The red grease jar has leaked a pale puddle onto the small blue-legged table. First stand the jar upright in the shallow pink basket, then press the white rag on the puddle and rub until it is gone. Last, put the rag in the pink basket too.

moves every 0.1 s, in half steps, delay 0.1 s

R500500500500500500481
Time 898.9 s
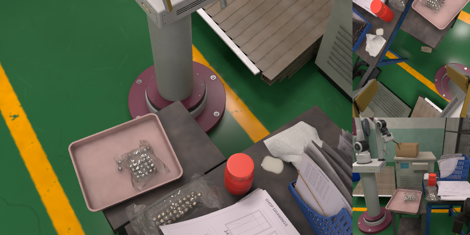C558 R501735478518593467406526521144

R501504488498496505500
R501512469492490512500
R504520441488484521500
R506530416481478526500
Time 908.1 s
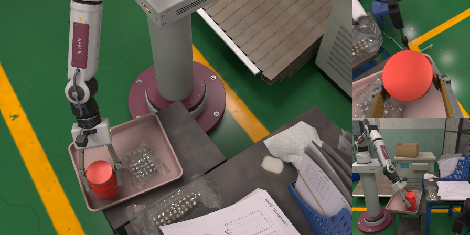C558 R433802382511579440402500482074

hold
R500502500
R500506500
R500512500
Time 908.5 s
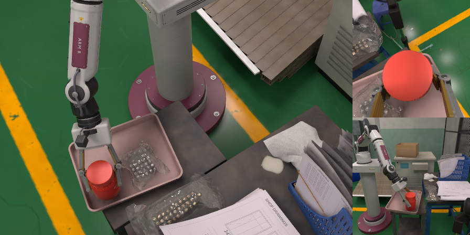C558 R433803382511579440402500482074

R500512500
R500512500
R500498500
hold
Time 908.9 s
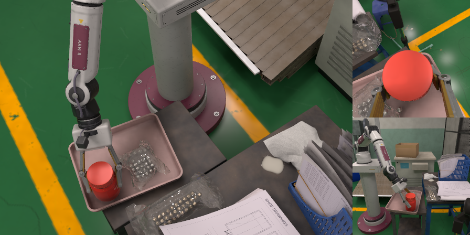C558 R433804382511579440402500482074

hold
hold
hold
hold
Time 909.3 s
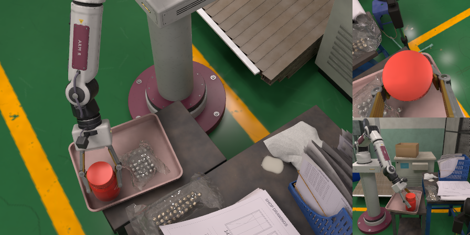C558 R433804382511579440402500482074

R501498502500500500536
R501500502
hold
hold
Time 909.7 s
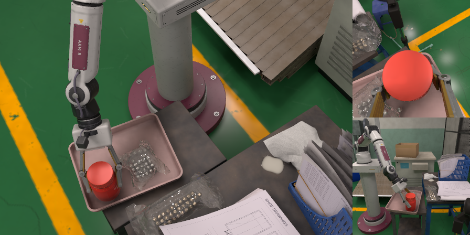C558 R433804382511579440402500482074

hold
hold
hold
R500486504
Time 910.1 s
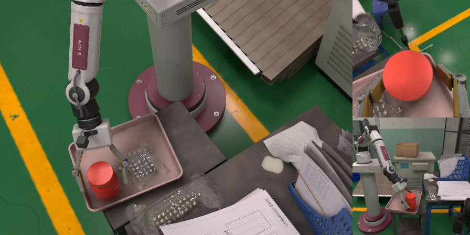C558 R434804382511579440402500482110

R497464512
R495430524
R493406534
R504388542
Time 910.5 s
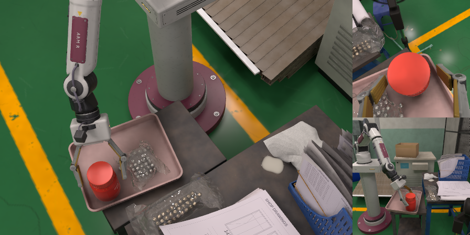C558 R433797384511579440402500482110

R517382547502498499500
R551402545502494499500
R587434537502486499500
R619470530502482499500
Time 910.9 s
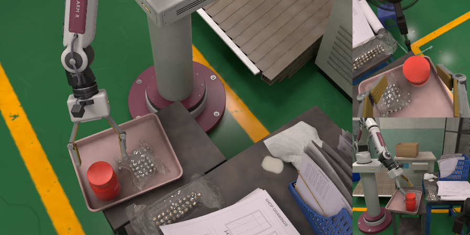C558 R437779391512579440402500481110

R636492524502478499500
R640502522500478500500
R641508522500478500500
R641508520500478500500
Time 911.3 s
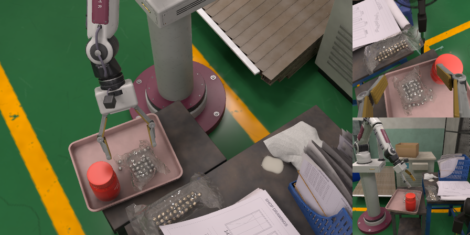C558 R458777395518579442405500470110

R641508520502476499500
R641508520502476499500
R641506520500476500500
R641506520500478500500
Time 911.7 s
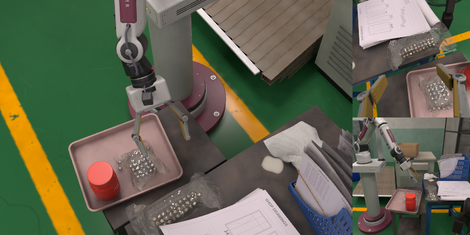C558 R481778398525579445409500458110

R641506520499478498500
R641506520501478497500
R641508520501478497500
R641506520500478500500
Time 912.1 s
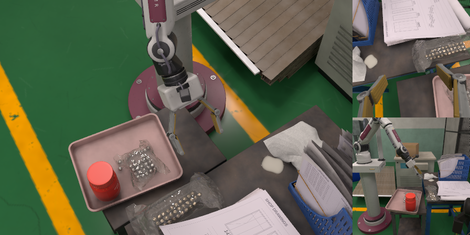C558 R504779402532579448415500447110

R641506520500478500500
R641506520500476500500
R641506520499476498500
R639508521499476498500
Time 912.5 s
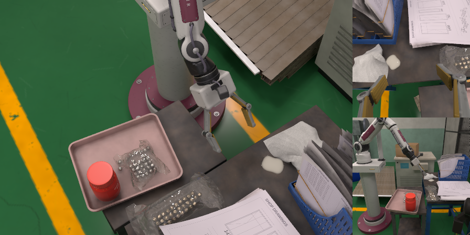C558 R527780405538580453423500437110

R639512521499478498500
R636522520500478500500
R635532518500478500500
R626550516500478500500
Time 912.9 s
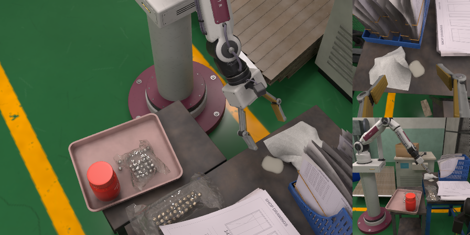C558 R550783409544580458431500427110

R614564514501478497500
R594570513501482497500
R572568509499484498500
R546550505
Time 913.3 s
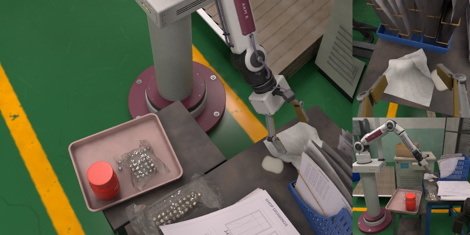C558 R568793411549580464440500420110

R525528502500494500500
R509510500
hold
hold
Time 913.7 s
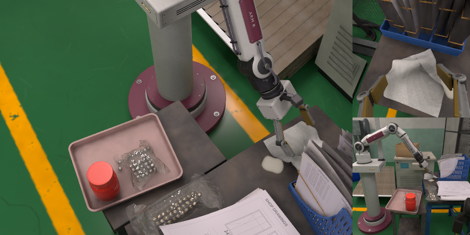C558 R573798412550580466443500418110

hold
R500500500499500498460
R500504500500500500460
R500510500500500500460
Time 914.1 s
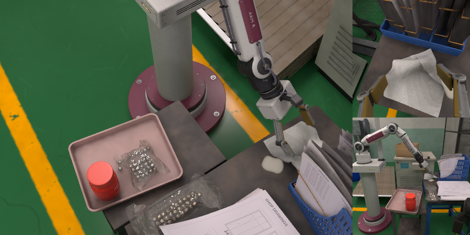C558 R573798412550579466443500418110

R500514500
R500516500
R499514498500500500463
R499516498
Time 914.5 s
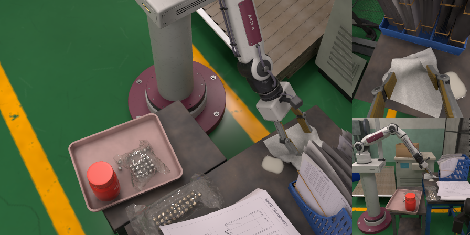C558 R573800412550580466443500418070

R500516500
R500516500
R500514500
R500514500
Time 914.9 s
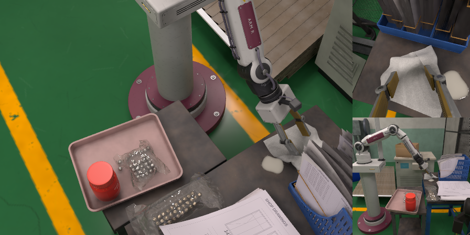C558 R573803412550580466443500418060

R500514500
R500516500
R500516500
R500516500
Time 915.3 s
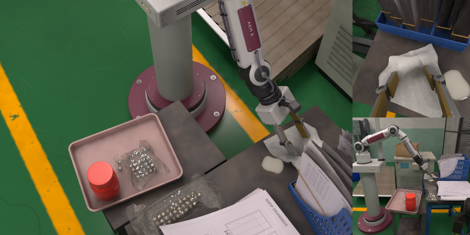C558 R573805412550580466443500418060

R500514500
R500514500
R500500500
hold
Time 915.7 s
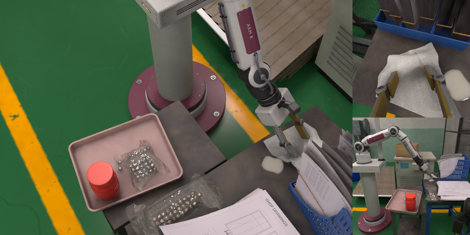C558 R573806412550579466443500418060

hold
hold
hold
hold
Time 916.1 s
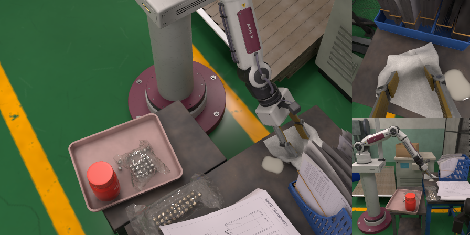C558 R573806412550580466443500418060

R500504500500500500490
R500506500500500500490
R500506500500500500490
hold
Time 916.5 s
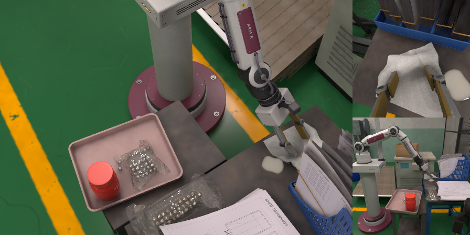C558 R573806412550580466443500418060

hold
R498506501500500500490
R498506501500500500490
R498506501500500500490
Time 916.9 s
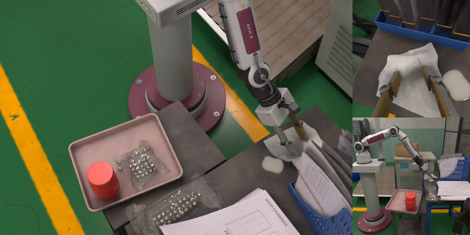C558 R573806412550579466443501418050

hold
R501506502501500502490
R501506502501500502490
R501506502501500502490
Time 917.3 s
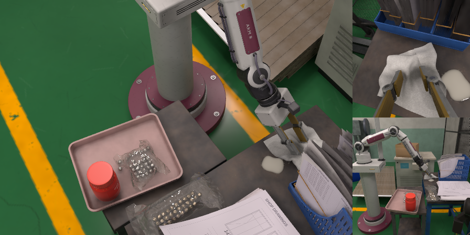C558 R573806412550579466443501418041

hold
R498506501498500501490
R498506501498500501490
R498506501500500500490
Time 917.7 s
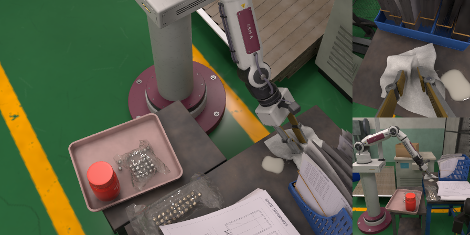C558 R573806412550579465443500418031

hold
R500506500501500502490
R500506500501500502490
R500506500501500502490
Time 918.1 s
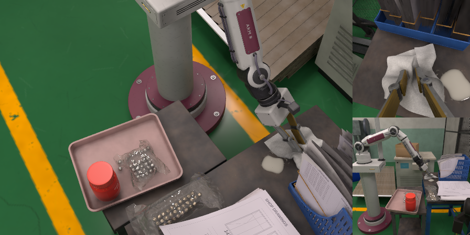C558 R573806412550579466443500418021

R500506500500500500500
R500504500500500500495
R500504500500500500495
R500502500500500500495
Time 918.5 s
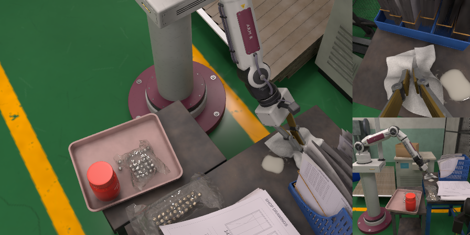C558 R573807412550579466443501418011

R500488500
R500468500498502501500
R499438498498506501500
R494416496500508500495
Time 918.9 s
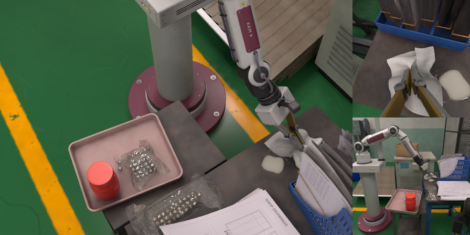C558 R573804412550579465443500418002

R475410483500510500500
R453416469500510500500
R428442452500512500500
R415468442500512500500
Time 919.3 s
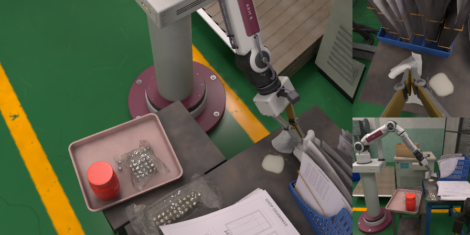C558 R568790408548579462438500421002

R416490441500510500500
R426498448500508500500
R451500465
hold
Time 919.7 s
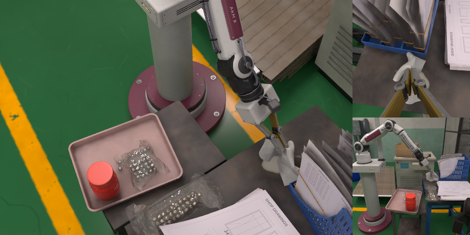C558 R555788399546579460434500425002

R493500494498502501500
hold
hold
hold
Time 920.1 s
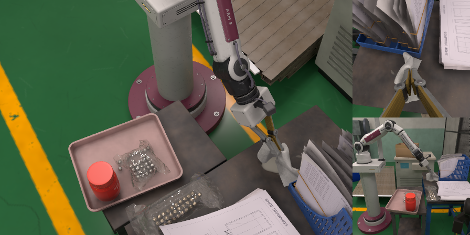C558 R553788398545579459433500426002

R500500500
hold
hold
hold
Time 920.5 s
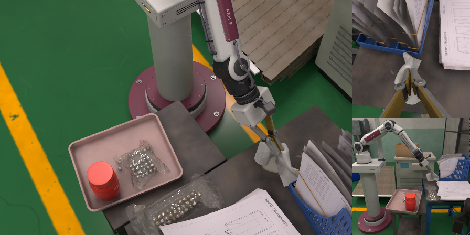C558 R553788398545579459433499426002

hold
hold
hold
hold
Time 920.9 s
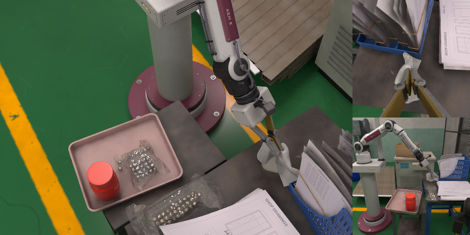C558 R553788398545579459433499426002

R500528500
R500556500
R500586500
R501594497
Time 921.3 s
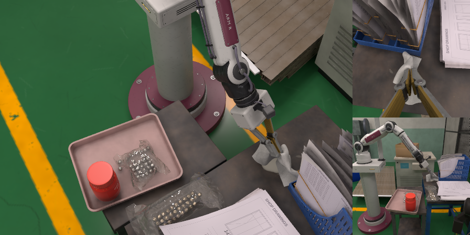C558 R553793398545579459433500425002

R499586498
R496568495
R478540481500500500500
R462518469
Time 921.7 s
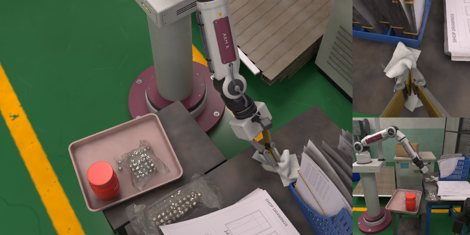C558 R553806398545579459433500425002

R450506472
R452506487
R474508516
R503508540
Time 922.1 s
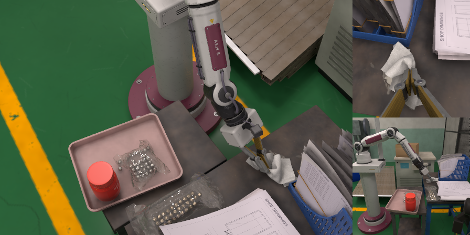C558 R546807394546579459434500425002

R542508560
R571508564
R587508551
R587508531
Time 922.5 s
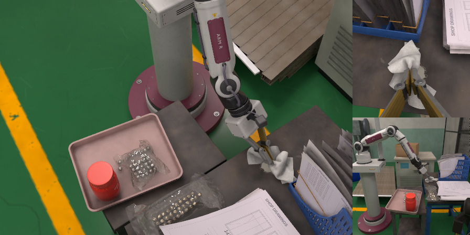C558 R552807402546579458433499426002

R564508502
R533506476
R487506451
R450506437
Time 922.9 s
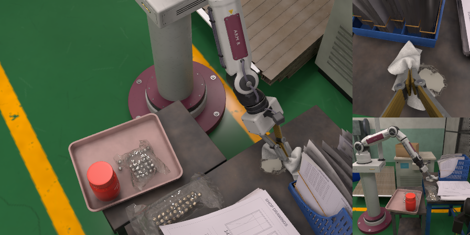C558 R562807402546579459434500425002

R413506438
R396506450
R400506477
R422506507
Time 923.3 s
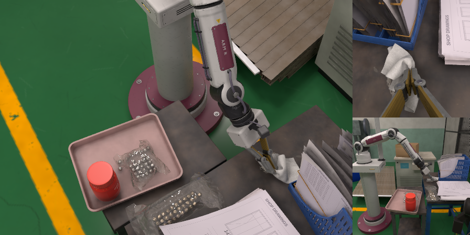C558 R549807392546579459434500425002

R465506538
R507506563
R552506575
R581506577
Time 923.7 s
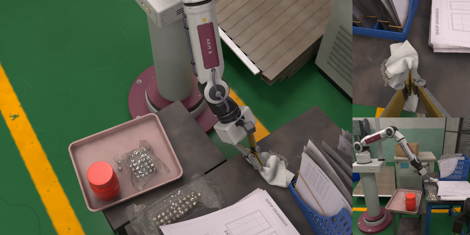C558 R544807397546579458433499425002

R592506564
R587506542
R558506511
R521506484
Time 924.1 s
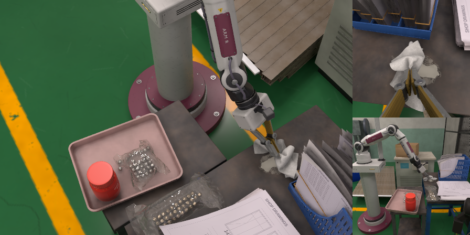C558 R557807406545579459433499426002

R475506459
R435506444
R404506443
R391506453
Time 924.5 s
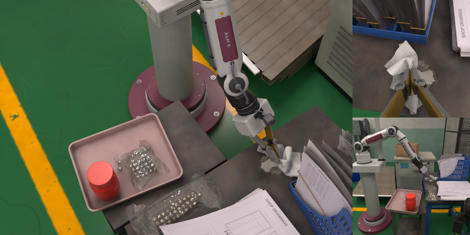C558 R554807400546579459434500425002

R402506477
R424506502
R468506532
R510506555
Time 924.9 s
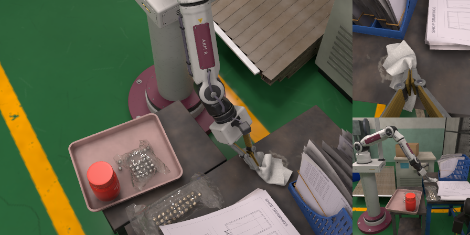C558 R539807396546579459434500425002

R554506570
R582506575
R592506564
R585506547
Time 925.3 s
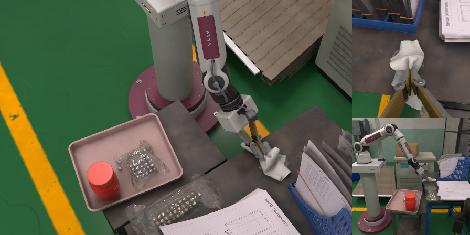C558 R547807406546579458433499426002

R554506517
R518506492
R472506467
R431506450
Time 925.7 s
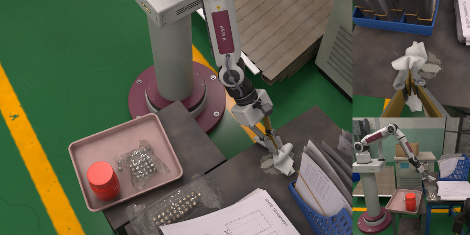C558 R555807409546579459433499425002

R403506445
R391506453
R404506473
R428506495
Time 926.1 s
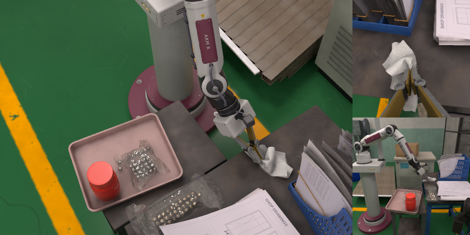C558 R541807401546579459434500425002

R472506526
R513506547
R558506564
R589506570
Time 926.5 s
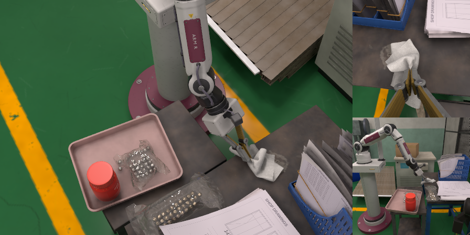C558 R536807404546579458433499425002

R596506562
R587506546
R555506519
R519506494
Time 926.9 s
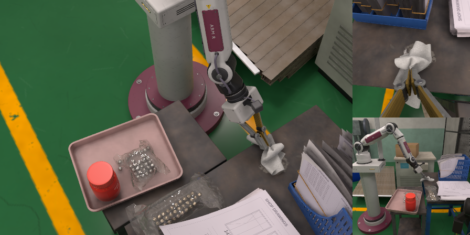C558 R550807412545579458433499426002

R472506467
R439500453
R434472460500506500500
R450436477500510500500
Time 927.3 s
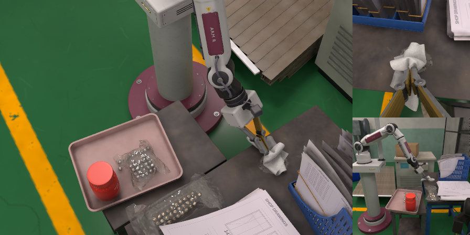C558 R546807408546579459434500425002

R470396492500516500500
R475376498501518502500
R474368501503520501500
R470368501503520501500
